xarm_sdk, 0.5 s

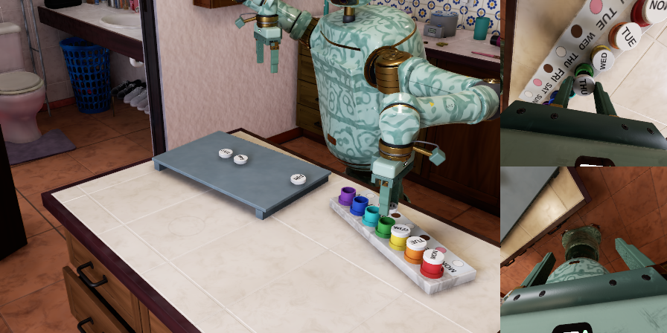R 354 -97 224, 0 0 -100, 0 -100 0, 110. L 350 616 98, 0 0 -100, 83 55 -1, 38. Base. Camera 974 1478 701, -30 -84 -44, -94 34 -1
right.set_servo_cartesian([354.4, -96.7, 224.4, 180.0, 0.1, 0.0])
right.set_gripper_position(850)
left.set_servo_cartesian([349.6, 615.7, 97.5, -179.7, 0.1, 123.5])
left.set_gripper_position(293)
base.move(0.0, 0.0, 0.0)

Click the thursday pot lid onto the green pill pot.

right.set_servo_cartesian([354.5, -96.7, 224.4, 180.0, 0.1, 0.0])
left.set_servo_cartesian([350.8, 617.0, 73.8, -179.7, 0.1, 123.5])
left.set_gripper_position(259)
base.move(-0.1, 0.2, 0.0)
